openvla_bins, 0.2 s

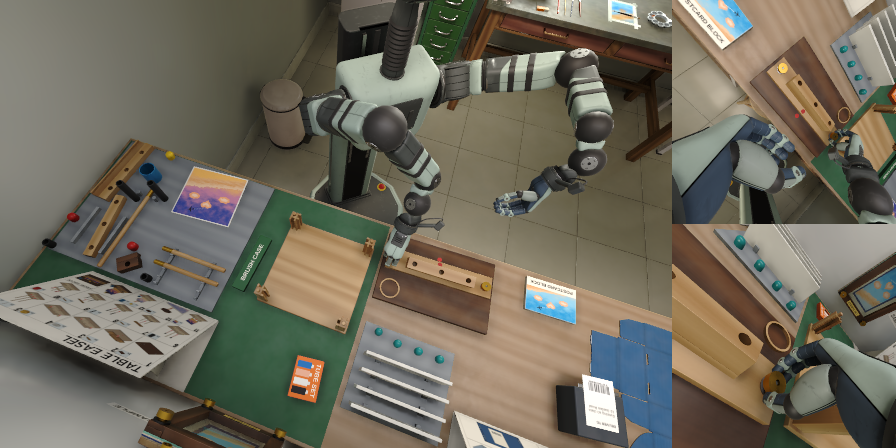R 175 100 970, -3 42 91, -47 80 -38, 19, tips 11 22 104, 20 54 105, 5 53 105, -8 34 49. L 424 -50 829, -97 11 21, -23 -67 -70, 20, tips 12 -23 105, 18 -55 105, 4 -55 105, -10 -56 102. Base. Camera 962, 3 -42 -91

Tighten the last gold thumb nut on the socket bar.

128 127 128 127 150 176 12 126 120 130 129 132 129 128 131 129 128 128 129 128 128 128 128 128 128 61 128 128 128 128 128 128 128 128 128 128 128 128 128 128 128
